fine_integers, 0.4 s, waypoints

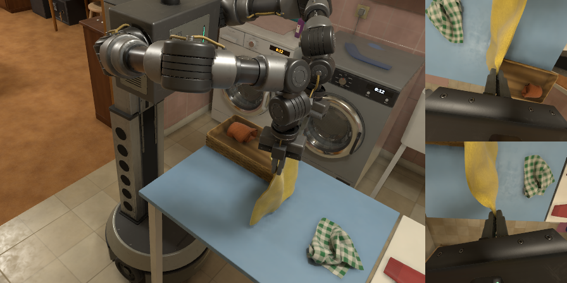R 578 -187 269, 3 8 -100, 98 19 5, 4. L 556 20 268, -1 -14 -99, -100 5 1, 4. Base. Camera 769 -894 903, -39 68 -62, 83 55 9
57763,-18732,26851,-19806,-23962,-1313,392,55600,1967,26773,20855,-22012,1373,383,0,0,0

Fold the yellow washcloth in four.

53309,-26488,27851,-22149,-21534,-1085,232,55312,-3025,27773,20758,-22024,1436,0,0,0,8
